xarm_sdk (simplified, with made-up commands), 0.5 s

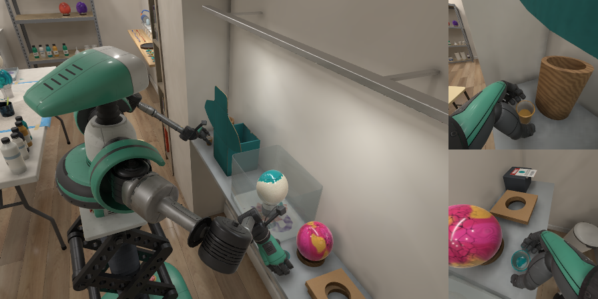R 474 -361 41, 56 18 -81, -9 -96 -27, 62, tips 15 8 124, 22 85 125, 4 85 125, -13 86 121, -28 88 110. L 582 485 39, 65 -6 -76, -26 -95 -15, 58, tips 15 -10 125, 21 -83 125, 4 -83 125, -13 -84 121, -27 -86 109. Base. Camera -40 -852 936, 40 73 -55, 88 -47 2
right.set_servo_cartesian([474.5, -361.4, 40.8, -161.4, -31.3, -15.1])
right.set_gripper_position(548)
right.move_thumb(15.2, 8.2, 124.3)
right.move_index(21.5, 85.2, 125.4)
right.move_middle(3.6, 85.0, 125.2)
right.move_ring(-12.6, 86.2, 121.2)
right.move_little(-27.6, 88.3, 109.5)
left.set_servo_cartesian([582.2, 484.7, 39.5, -168.6, -39.3, -22.5])
left.set_gripper_position(511)
left.move_thumb(15.1, -10.3, 124.6)
left.move_index(20.9, -83.0, 125.3)
left.move_middle(3.9, -83.1, 125.4)
left.move_ring(-12.8, -83.5, 121.5)
left.move_little(-27.2, -85.6, 109.3)
base.move(0.0, 0.0, 0.0)

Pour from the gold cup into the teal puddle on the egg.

right.set_servo_cartesian([468.4, -397.5, 108.8, -163.3, -30.9, -20.7])
right.set_gripper_position(544)
right.move_index(21.5, 85.4, 125.4)
right.move_middle(3.6, 85.2, 125.3)
right.move_ring(-12.5, 86.3, 121.1)
right.move_little(-28.0, 87.3, 109.4)
left.set_servo_cartesian([582.2, 484.7, 39.5, -168.6, -39.3, -22.6])
left.set_gripper_position(241)
left.move_thumb(15.1, -24.4, 124.6)
left.move_index(20.9, -68.3, 125.4)
left.move_middle(3.9, -68.3, 125.4)
left.move_ring(-12.8, -68.7, 121.5)
left.move_little(-27.2, -71.2, 109.4)
base.move(0.1, -0.1, 0.0)
